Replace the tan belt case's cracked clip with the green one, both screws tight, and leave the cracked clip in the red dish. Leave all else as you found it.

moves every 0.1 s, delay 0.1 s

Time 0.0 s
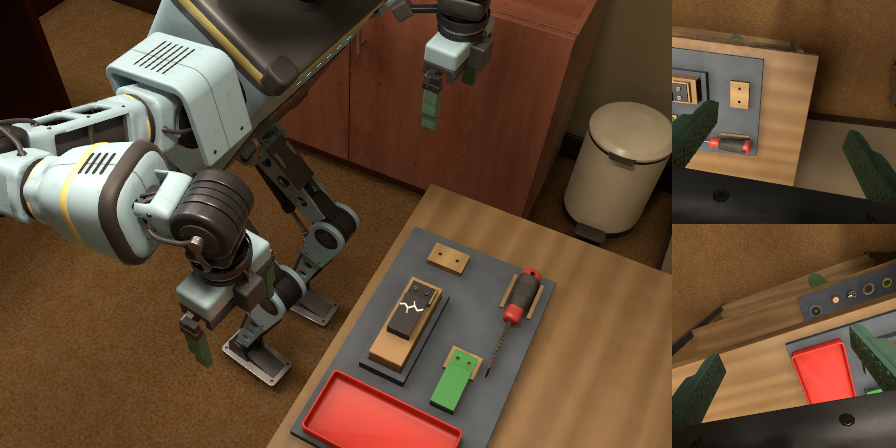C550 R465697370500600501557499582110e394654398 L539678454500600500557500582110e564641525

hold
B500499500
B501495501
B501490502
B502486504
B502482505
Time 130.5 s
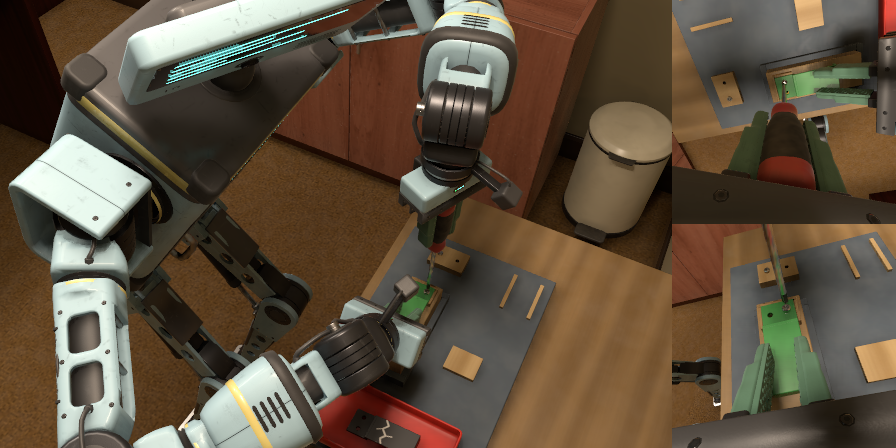C550 R522725394538561569588500452019e432697321 L531692403500600500426500433029e543648478

L500499499500441499500
L500500499501440500500
L500500499500444500500e490485501
L500499499500466500500
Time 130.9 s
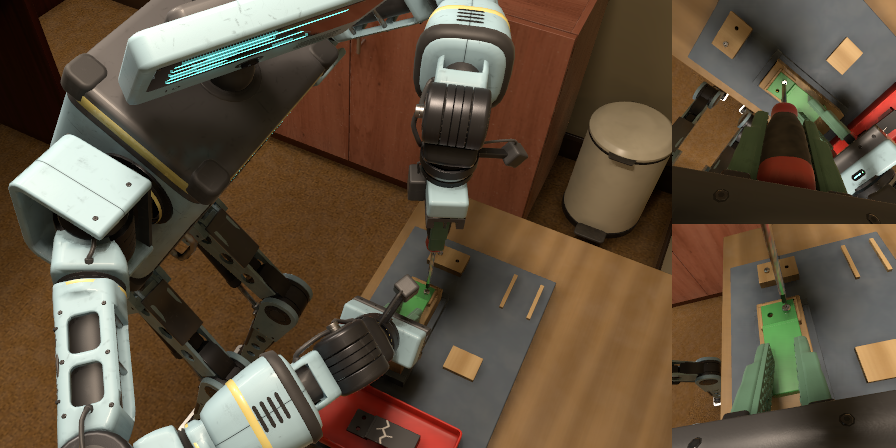C550 R522725394538561569588500452019e432697321 L531692403500600500506500400029e539642479

L500499500500488500500
hold
hold
L500506500500500500500e505507499
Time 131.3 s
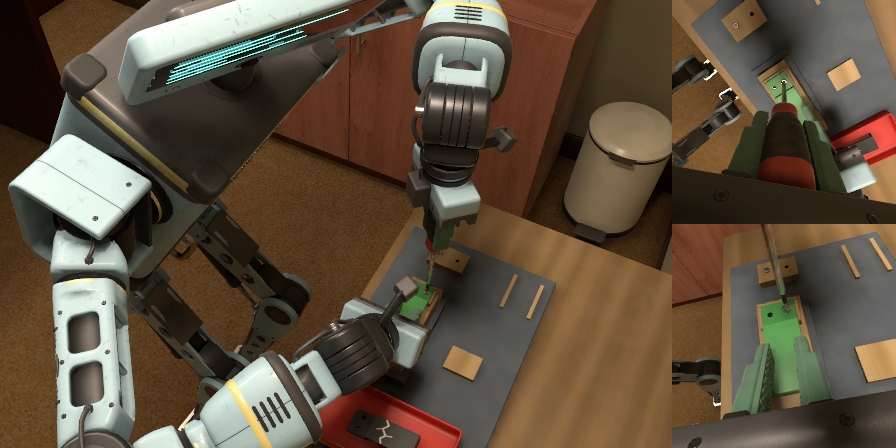C550 R522725394538561569588500452019e432697321 L531692403500600500526500403029e537640479

L500512500500502500500e509513499
L500509500500516500500e509514499
L500504501500533500500
L500504501500547500500
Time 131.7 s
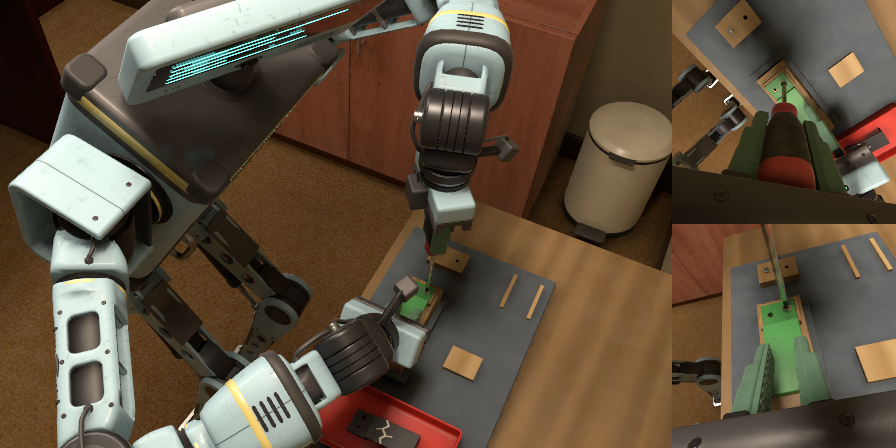C550 R522725394538561569588500452019e432697321 L531694403500600500510500401029e540643479

L501504501500555500500
L501504501500556500500
L502504501500554501500e505509499
L502504500501555500500e503507499
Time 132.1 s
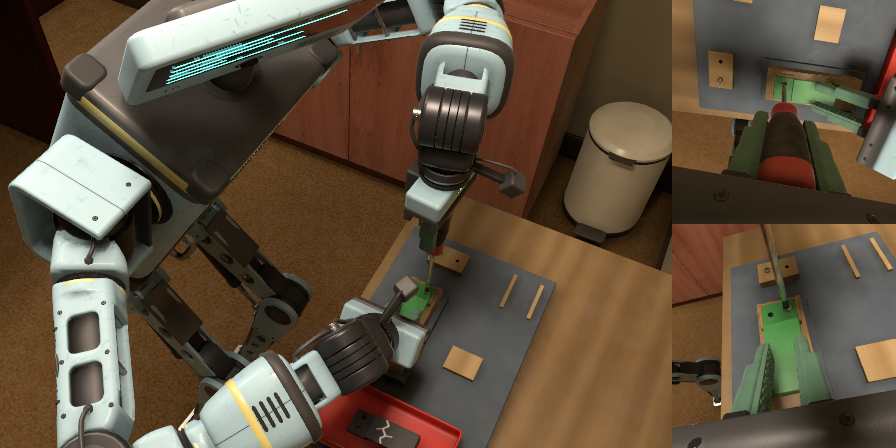C550 R522725394538561569588500452019e432697321 L531694403500600500436500423029e543649479

L501504500501558500500e504510498
L501504500500560500500e505512498
L502504501500560500500e506513499
L502504500500561500500e505513497
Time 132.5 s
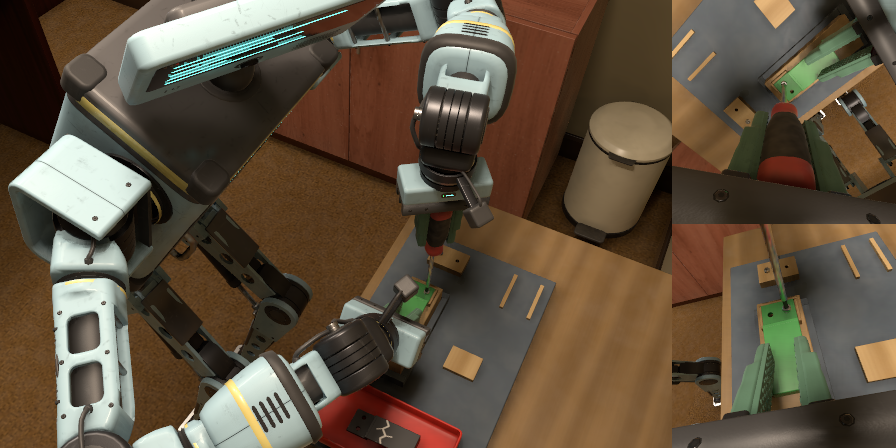C550 R522725394538561569588500452019e432697321 L531694403500600500400500498029e545652478

L502504500500561500500e504511497
L502504499500560500500
L502504499500560500500
L501504499500560500500
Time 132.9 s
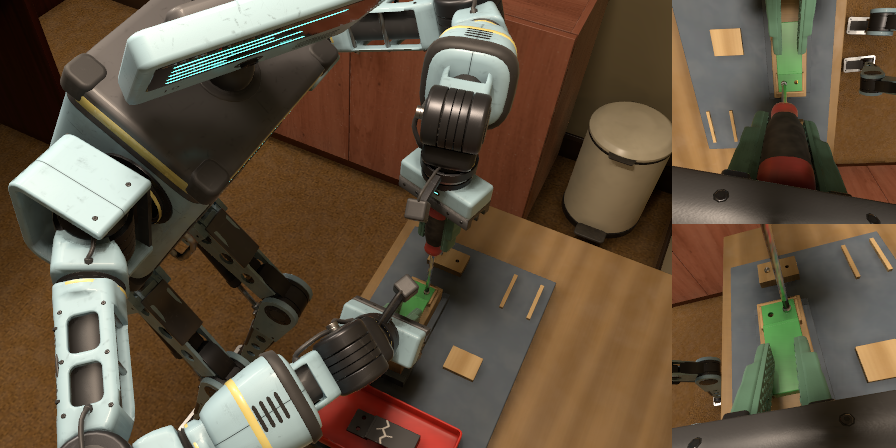C550 R522725394538561569588500452019e432697321 L531694403500600500436500577029e546657477

L501504499500560500500
L501504499500561500500
L501504499501561500500
L500504499501560500500e501508498
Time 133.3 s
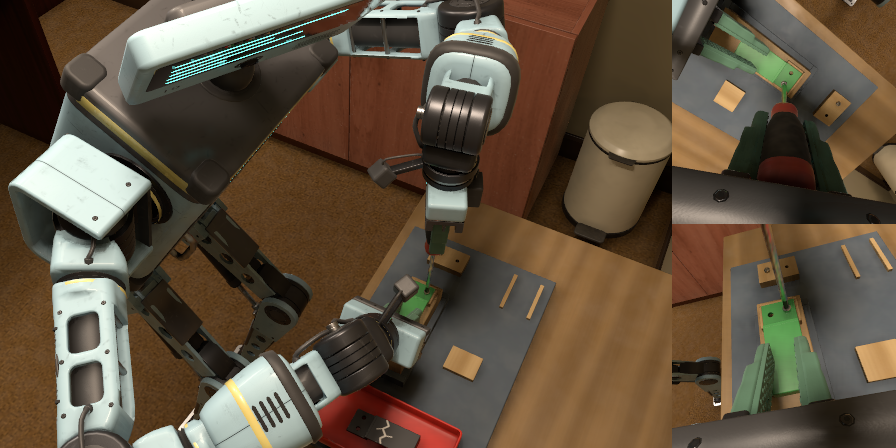C550 R522725394538561569588500452019e432697321 L531695403500600500521500598029e547661476

L500504499500560500500e501506498
L500504500500560500500e501507497
L500503500501560500500e501509498
L500500500501543500500
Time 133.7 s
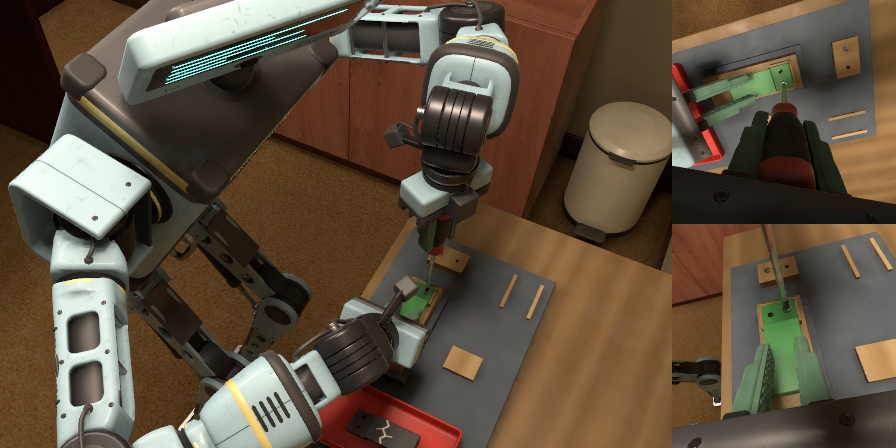C550 R522725394538561569588500452019e432697321 L531695403500600499583500555029e548664474

L500495500501518500500
L500493500501493500500e498500497
L500495500500473500500
L501499500500457500500
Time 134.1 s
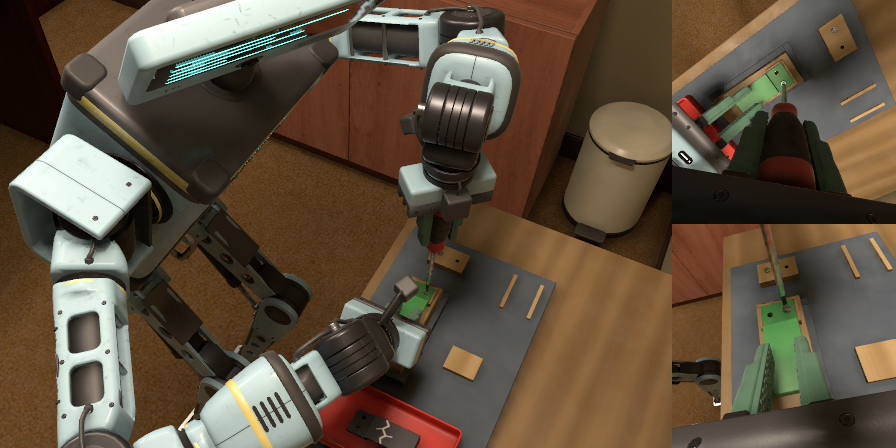C550 R522725394538561569588500452019e432697321 L531693403500600500595500532029e547665473

L501500501500447500500
L501500500500442500500
L501500500500440500500
L500499501500441500500
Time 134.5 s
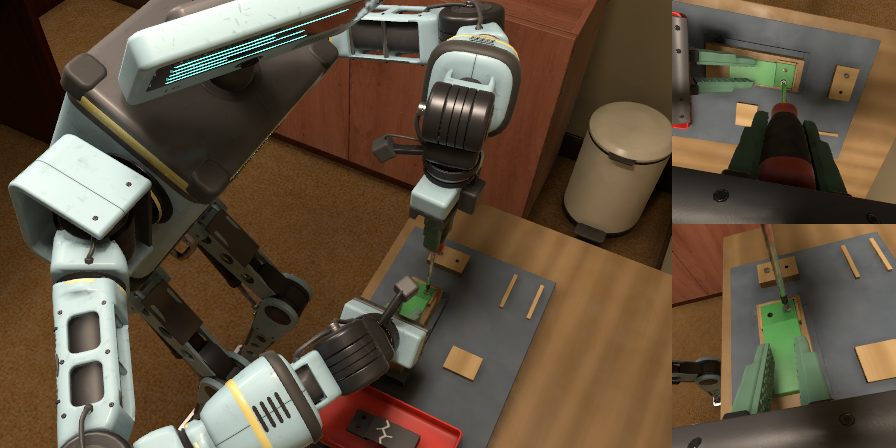C550 R522725394538561569588500452019e432697321 L532693403500600500543500590029e547664474

L500499501500441500500
L500500500500441500500e498489504
L499500500500441500500
L499499501500440500500
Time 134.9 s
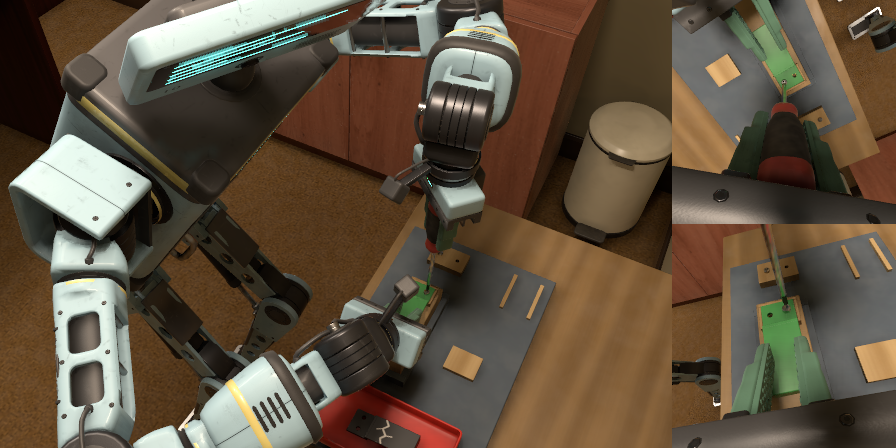C550 R522725394538561569588500452019e432697321 L532693403500600500457500590029e547660475

L500499501500440500500
L500500500500441500500
L499500500500441500500
L499499500500440500500
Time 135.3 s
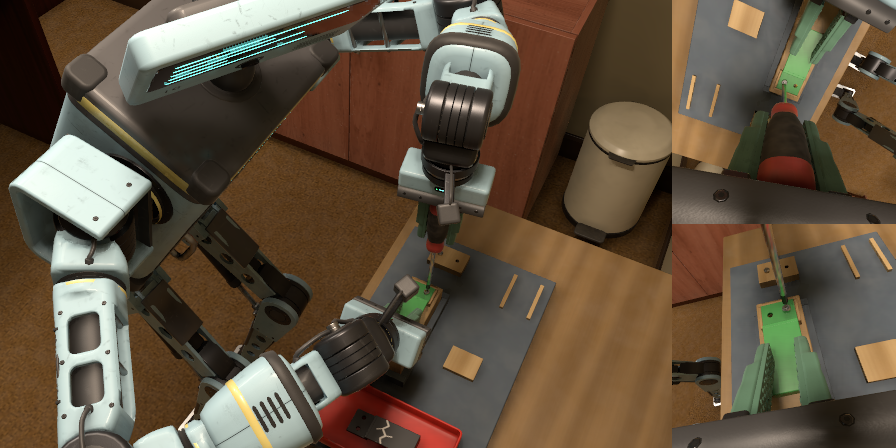C550 R522725394538561569588500452019e432697321 L531693403500600500403500523029e546656477

L499499500500440500500e495486503
L500500499501440500500
L500500499500440500500
L499500499500441500500
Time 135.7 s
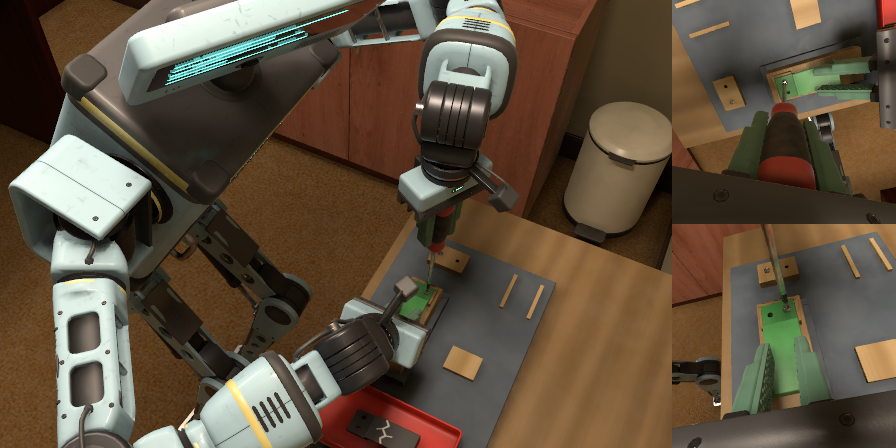C550 R522725394538561569588500452019e432697321 L531693403500600500422500437029e544651478

L499499499500441500500
L500500499500440500500e492485501
L500499499501441500500
L500499499501459500500
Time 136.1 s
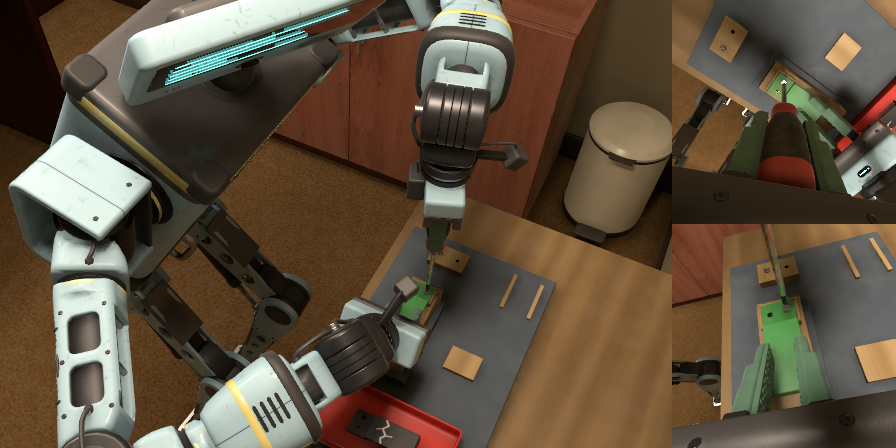C550 R522725394538561569588500452019e432697321 L531692403500600500500500400029e542646479

L500500499500483500500
hold
hold
L500506501500500500500
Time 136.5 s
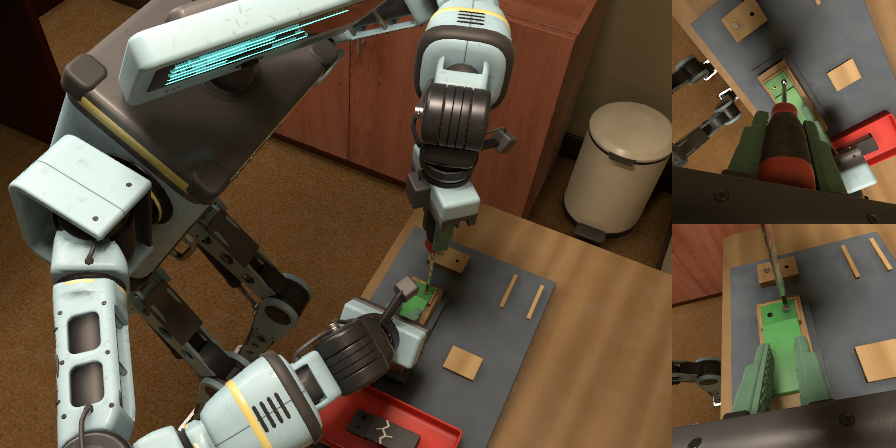C550 R522725394538561569588500452019e432697321 L531692403500600500526500403029e540643479

L500511501500502500500
L501508500500516500500
L500504501500533500500
L500504501500547500500
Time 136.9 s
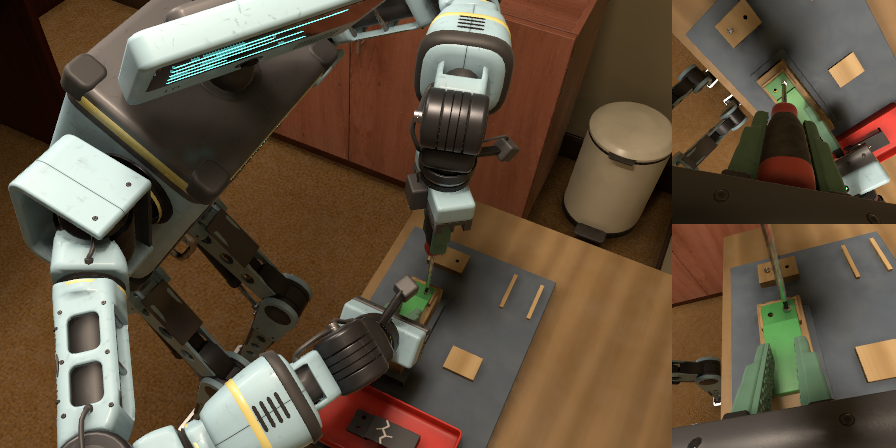C550 R522725394538561569588500452019e432697321 L531694403500600500510500400029e541645479

L501504501500556500500
L501504501501559500500
L502504501500560500500e506512498
L502504501500560501500e505511498
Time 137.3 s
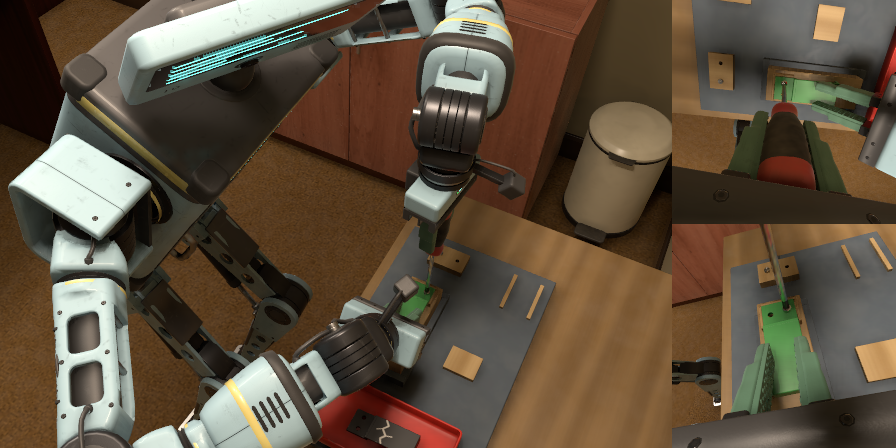C550 R522725394538561569588500452019e432697321 L531695403500600500443500418029e544650478

L502504500500560500500
L501504500500560500500
L502504500500560500500
L502504500500561500500
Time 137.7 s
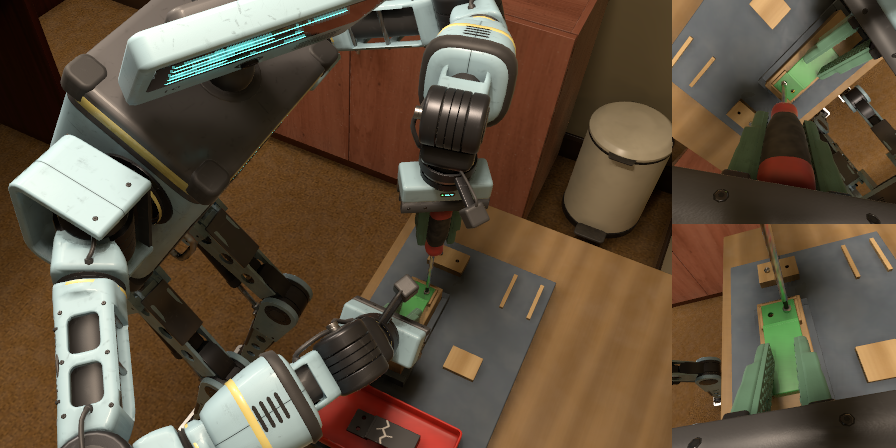C550 R522725394538561569588500452019e432697321 L531695404500600500400500504029e546655478

L501504499500561500500
L501504499501560500500
L501504499501560500500e502509498
L501504499500560501500e502507499
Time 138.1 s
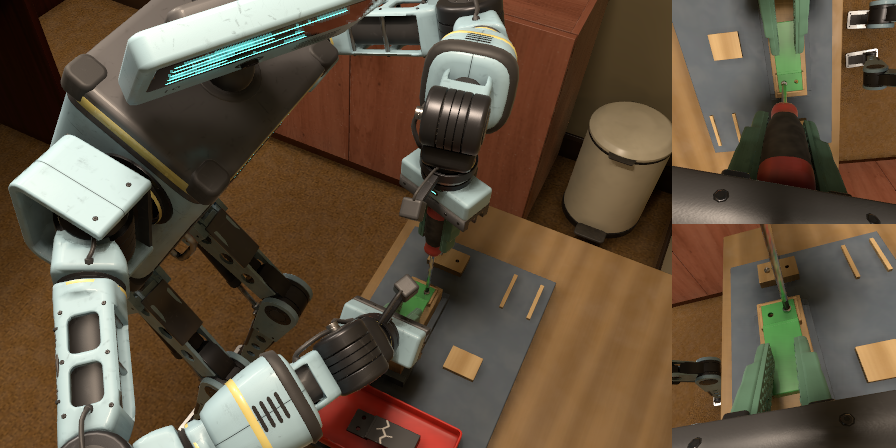C550 R522725394538561569588500452019e432697321 L531695403500600500441500581029e547660476

L501504500500560501500
L501504499500561500500
L500504499501561500500
L500504499501560500500
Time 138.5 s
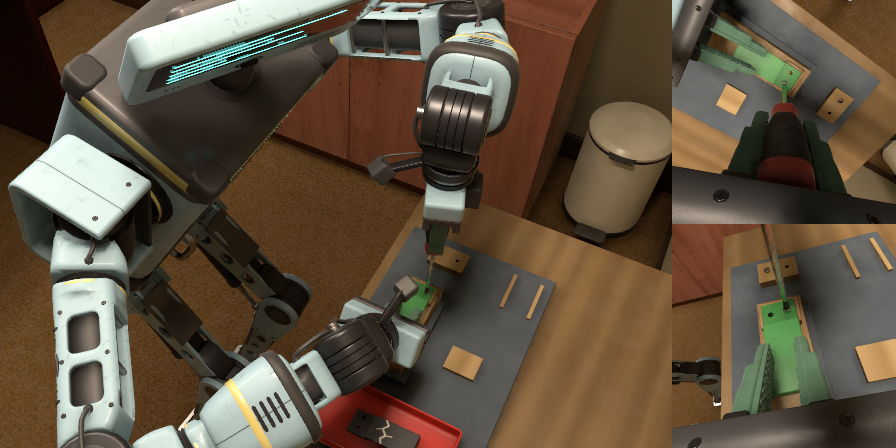C550 R522725394538561569588500452019e432697321 L531695403500600499527501596029e548663475

L500504500501560500500
L500504500500560500500
L500503500501556500500
L500499500501536500500e499497500
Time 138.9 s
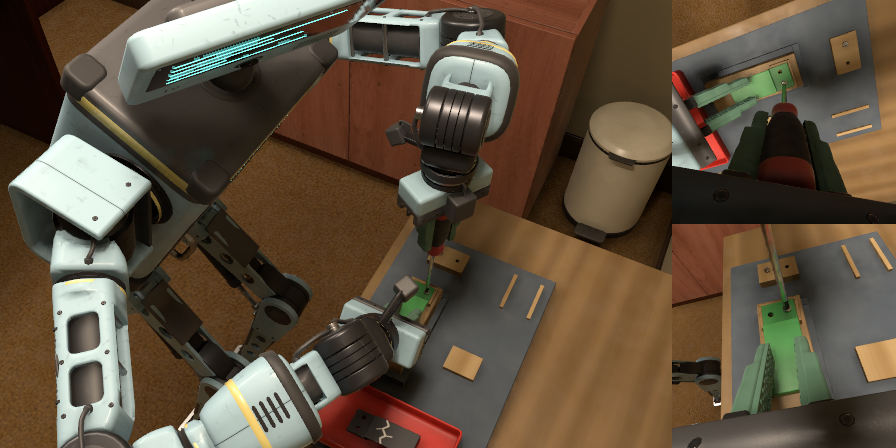C550 R522725394538561569588500452019e432697321 L531695403500600499592500540029e548666474

L500494500501511500500
L501493501501486500500
L500497500500468500500e498491501
L501500500500454500500
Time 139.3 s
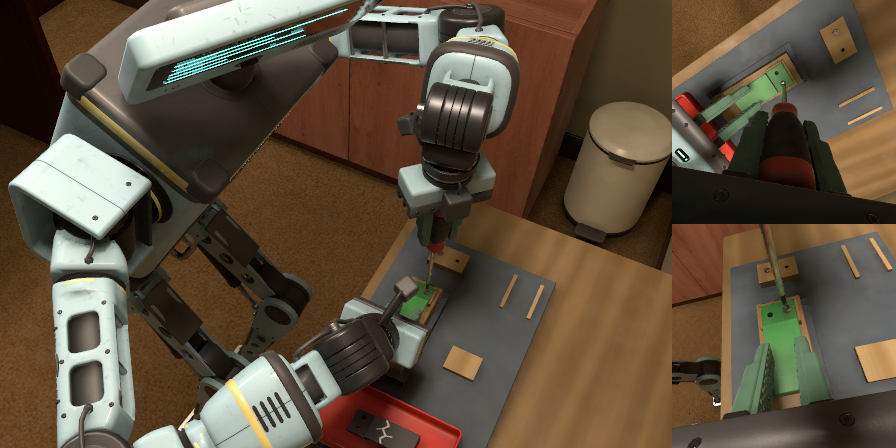C550 R522725394538561569588500452019e432697321 L531693403500600500593500536029e547664473

L501499501500445500500
L501499500500441500500
L500499500500440500500
L500500501500441500500
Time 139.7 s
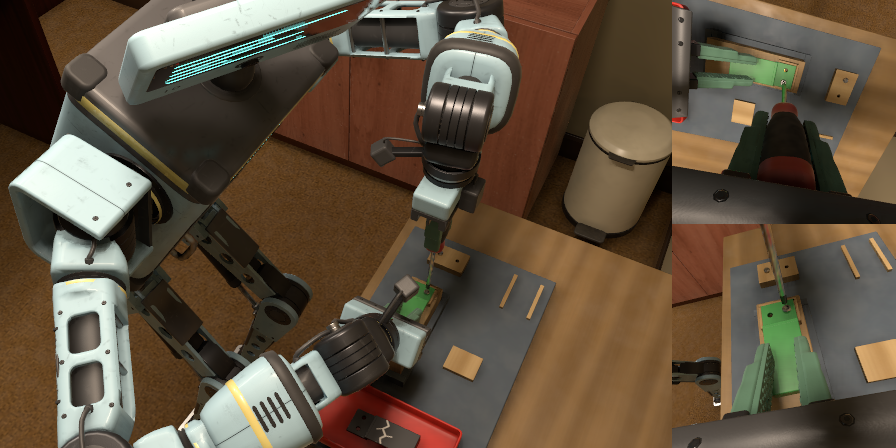C550 R522725394538561569588500452019e432697321 L532693403500600500547500588029e547661475

L500500501500441500500e499491505
L500500500500441500500
L500499500500440500500
L500500501500441500500
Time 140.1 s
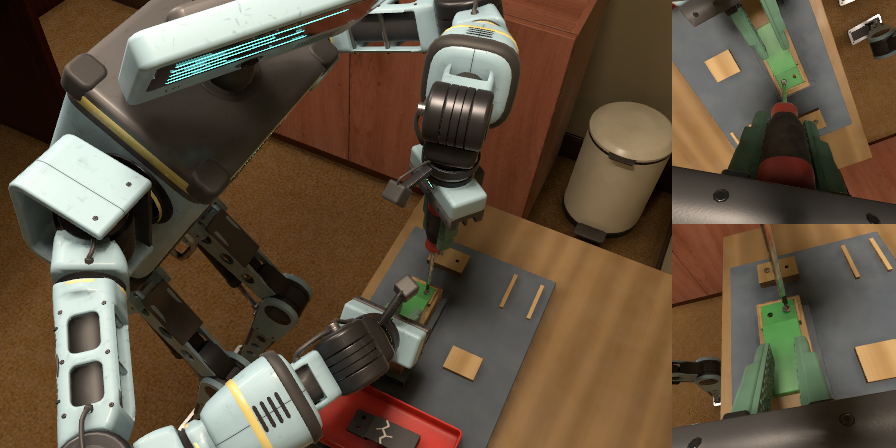C550 R522725394538561569588500452019e432697321 L531693403500600500450500587029e546657476

L500499501500441500500e496486504
L499500500500440500500
L499499500500441500500
L499500500500441500500
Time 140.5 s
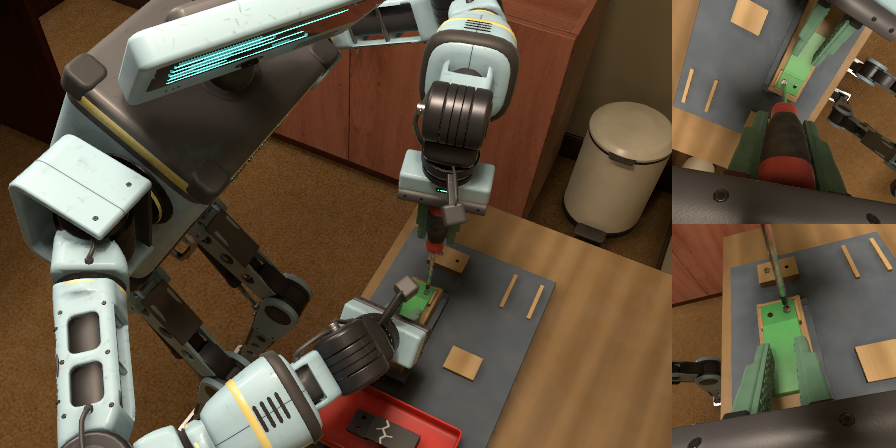C550 R522725394538561569588500452019e432697321 L531693404500600500401500515029e545652478

L499500500500440500500
L499499499501441500500
L500499499501441500500e491484501
L500500499500440499500
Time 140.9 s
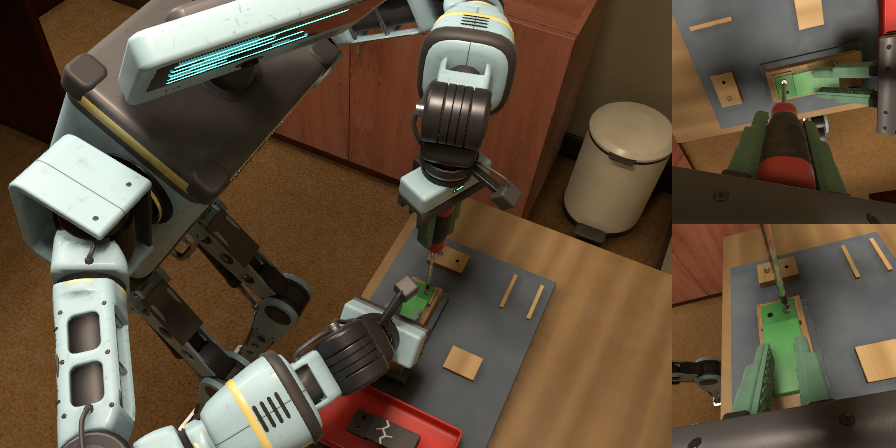C550 R522725394538561569588500452019e432697321 L531693403500600500419500441029e543648479

L500500499500440499500
L499500499500441500500
L500499499500445500500
L500499499500465500500
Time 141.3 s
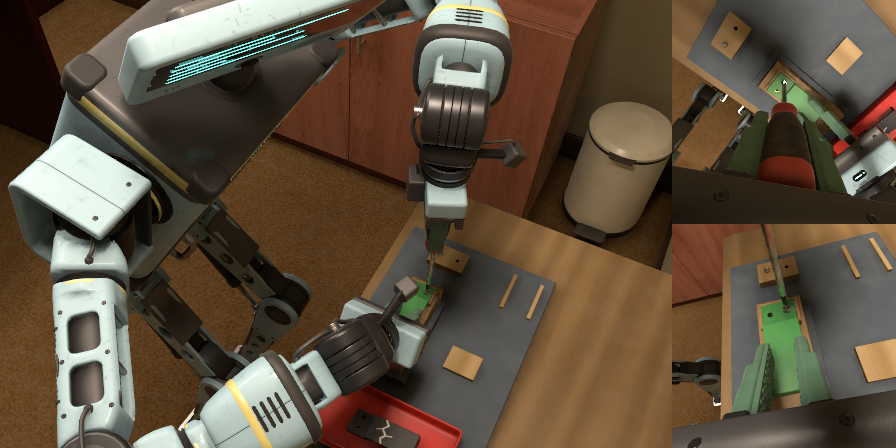C550 R522725394538561569588500452019e432697321 L531693403500600500506500400029e539641479

L500500500500488500500
L500500500
hold
L500501500
L500506500500499500500
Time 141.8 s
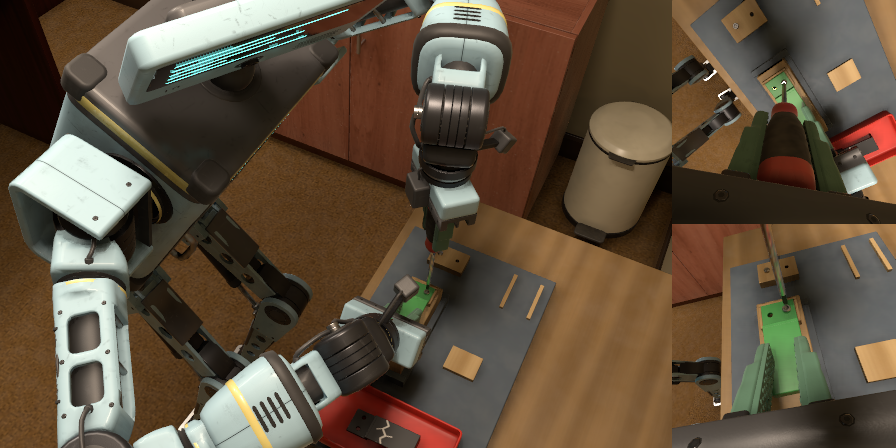C550 R522725394538561569588500452019e432697321 L531692403500600500526500403029e538640480

L500510500500502501500e507510499
L501508500500516501500e510515498
L500504500500533500500e509514498
L500504501500547500500
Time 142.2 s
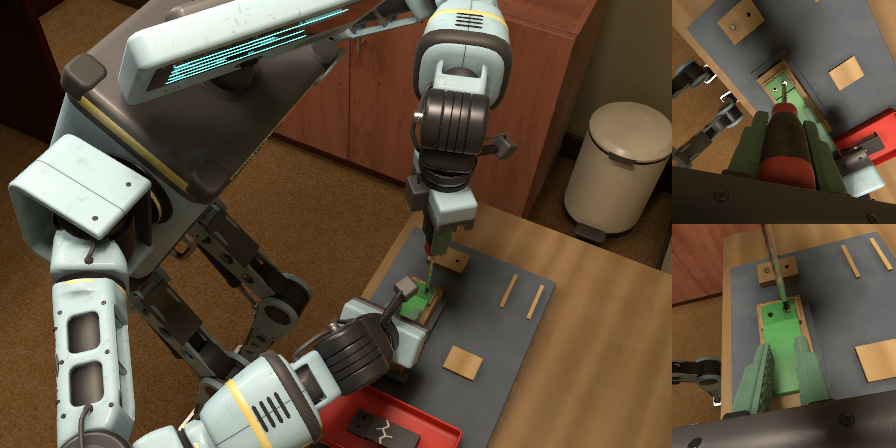C550 R522725394538561569588500452019e432697321 L531695403500600500517500401029e540643479

L501504501500555500500
L502504501500556501500
L502504500500554501500e505510499
L501504500500555500500e503507499
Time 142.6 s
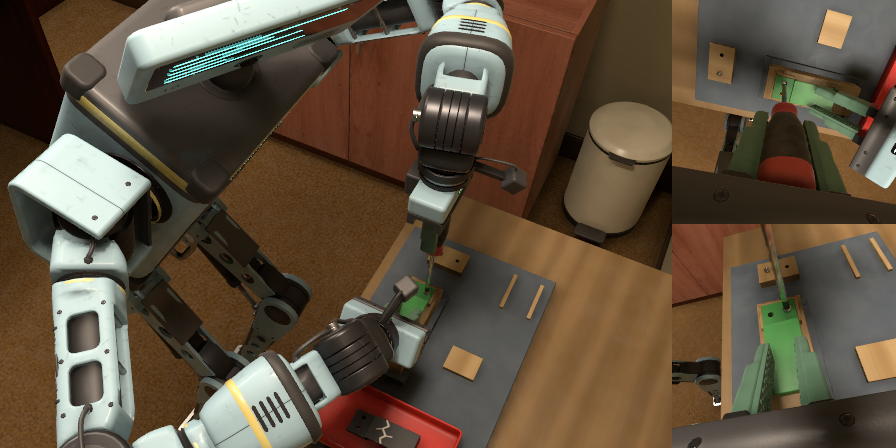C550 R522725394538561569588500452019e432697321 L531695403500600500444500417029e543649479

L501504500500557500500e504509499
L502504500500560500500e506513499
L502504500500560501500e506514498
L502504500500560501500e505513498
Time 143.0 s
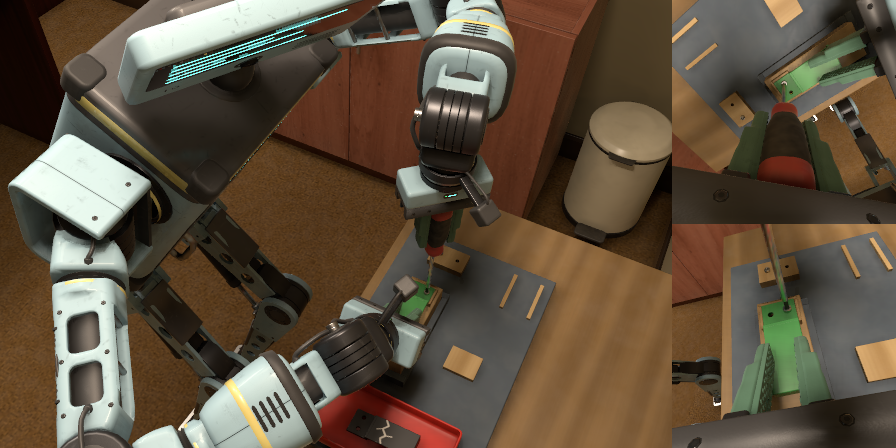C550 R522725394538561569588500452019e432697321 L531695403500600500401500487029e545652478

L501504500500560500500
L501504499500561500500
L501504499500560501500
L501504499500560501500
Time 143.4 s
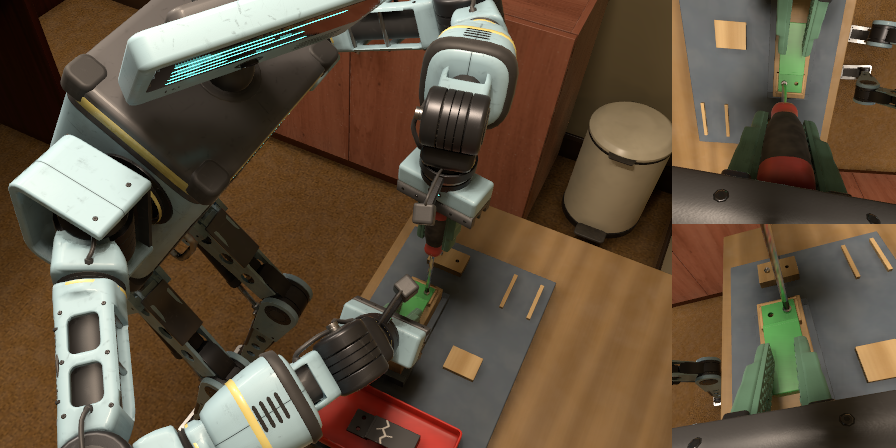C550 R522725394538561569588500452019e432697321 L531695403501600500428500569029e546657477

L501504499500560501500
L500504499500560500500e502509497
L500504499500561500500e501506497
L500504499500561500500
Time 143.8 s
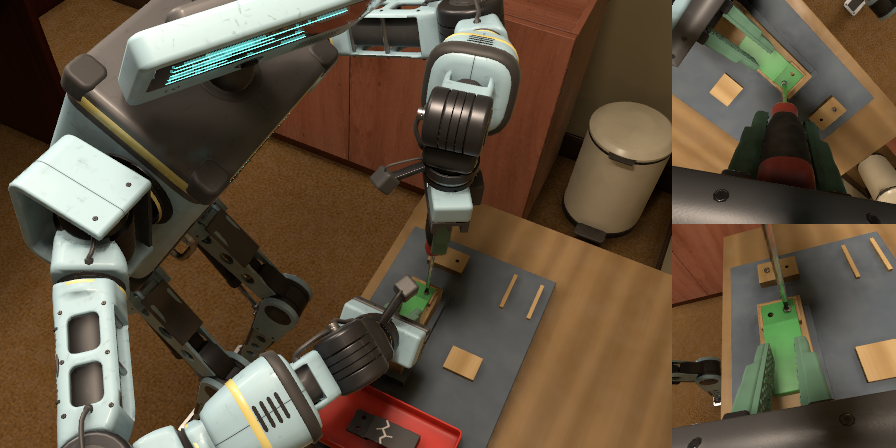C550 R522725394538561569588500452019e432697321 L532695403500600500509500600029e547661476

L500504499501560501500
L500504499501560500500
L500503500501560500500
L500500500500542500500
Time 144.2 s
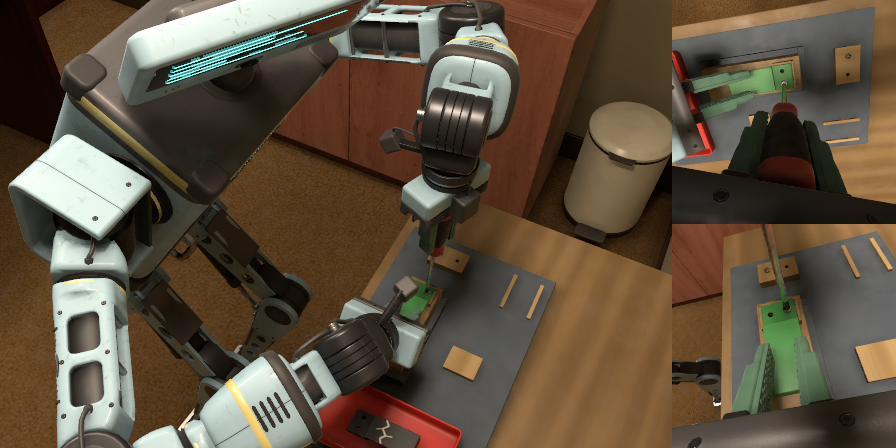C550 R522725394538561569588500452019e432697321 L531695403500600500583500555029e548664474

L500495500501518500500
L500493500501493500500
L500495500500473500500
L501499500500457500500
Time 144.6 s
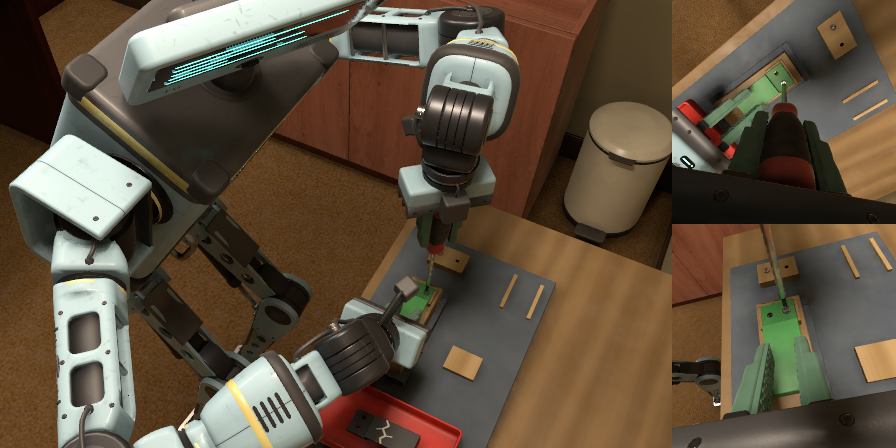C550 R522725394538561569588500452019e432697321 L531694403500600500597500522029e547664473

L502500501500447500500
L501499501500442500500
L500499501500441500500
L500500500500441500500
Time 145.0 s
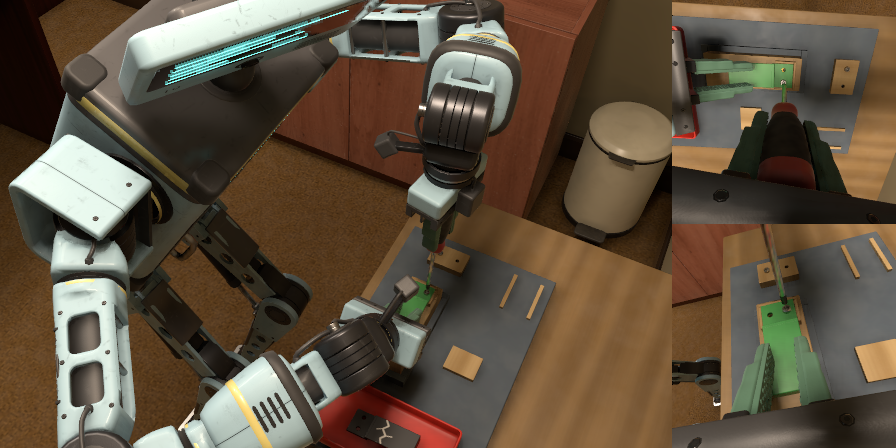C550 R522725394538561569588500452019e432697321 L532693403500600500553500585029e547662474

L500500500500441500500
L500500501500440500500
L500499501500440500500
L500499501501440500500
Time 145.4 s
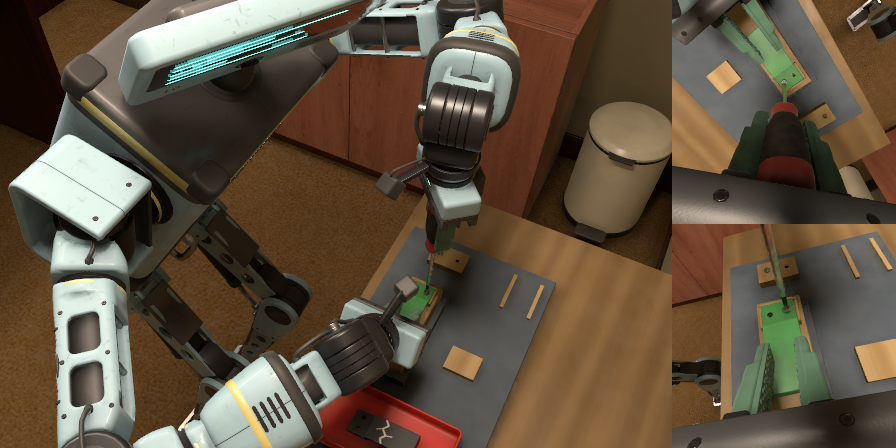C550 R522725394538561569588500452019e432697321 L532693403500600500467500594029e547660476

L500499500500441500500
L499500500500441500500
L499500500500441500500
L499500500500441500500e496487503
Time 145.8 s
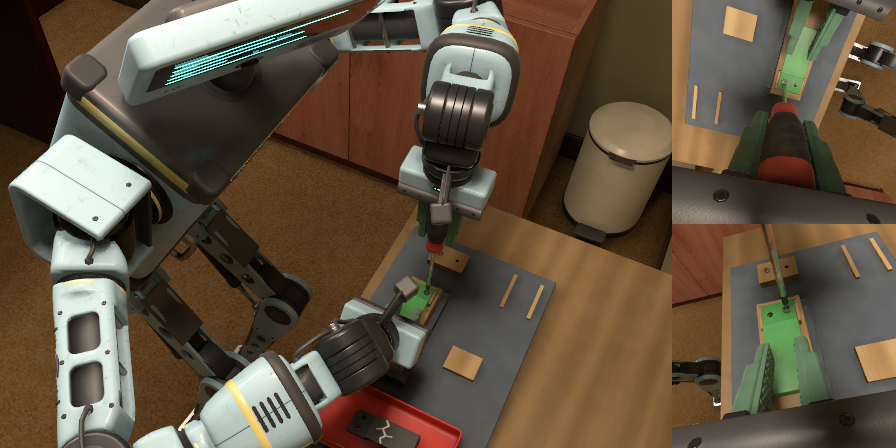C550 R522725394538561569588500452019e432697321 L531693403500600500406500533029e546656477

L499500500501440500500
L499499499501440500500
L499500499500440500500
L500500499500441499500
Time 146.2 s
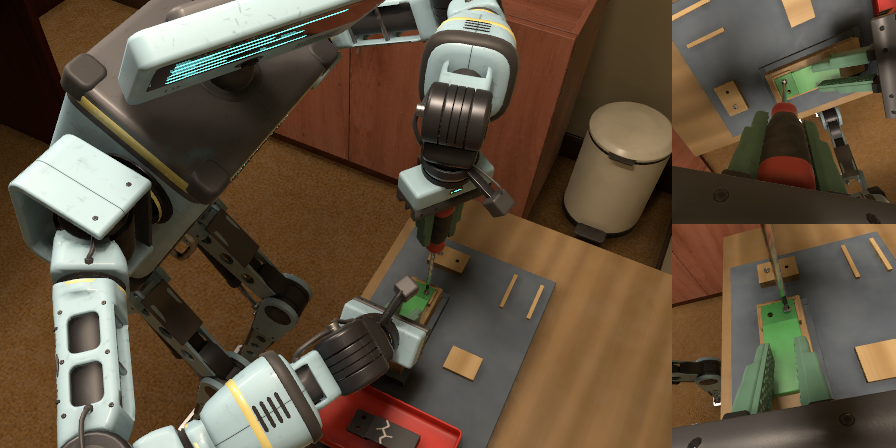C550 R522725394538561569588500452019e432697321 L531693403499600500416500446029e544651478

L500499500501441500500
L500499499501441500500e492486502
L500500499500441499500
L500500499500458499500
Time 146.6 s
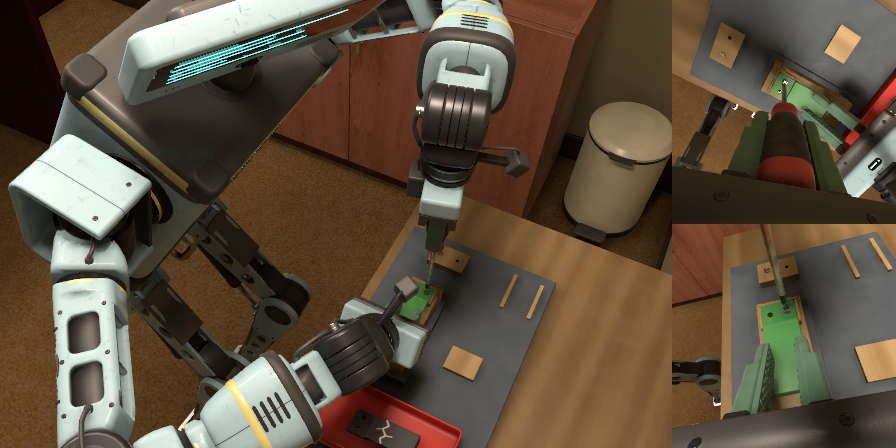C550 R522725394538561569588500452019e432697321 L531693403499600500489500401029e541646479

L500499499500482500500
hold
L500500500
hold
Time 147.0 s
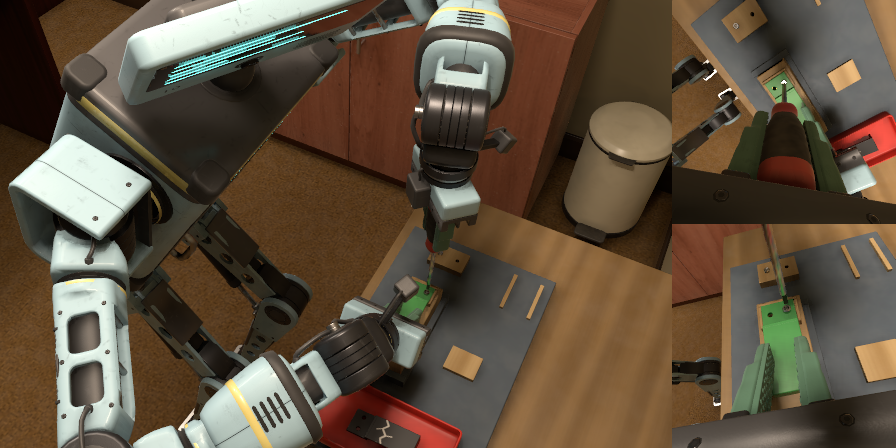C550 R522725394538561569588500452019e432697321 L531692403500600500527500404029e540643479

L500505500
L500510500
L500510500500512501500
L500505501500528500500
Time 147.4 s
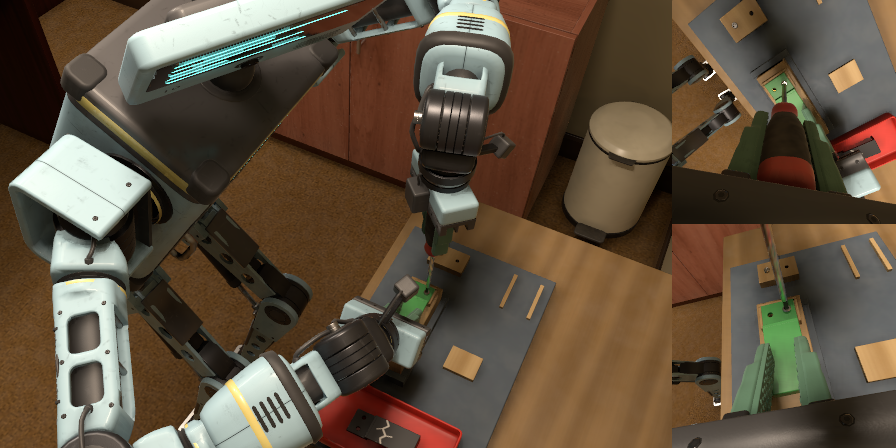C550 R522725394538561569588500452019e432697321 L531695403500600500524500403029e540644479

L500504501500543500500
L501504501500554501500
L501504501500558501500e507512499
L501504501500560501500e506512499
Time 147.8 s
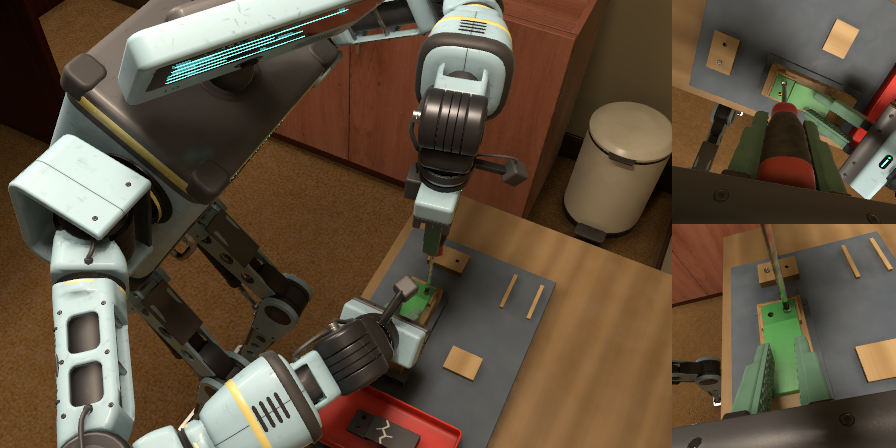C550 R522725394538561569588500452019e432697321 L531695403500600500458500409029e543648479

L501504500500560501500e506514498
L501504500500560501500e506514498
L501504500500560501500
L501504500500560501500
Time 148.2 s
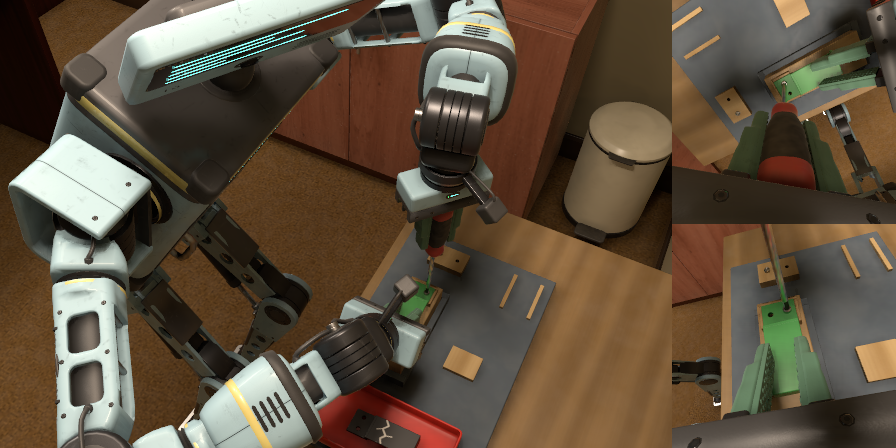C550 R522725394538561569588500452019e432697321 L531695403500600500403500476029e545653478

L501504500500561501500
L501504500500561501500
L501504500500560501500
L501504499500560501500e502509497
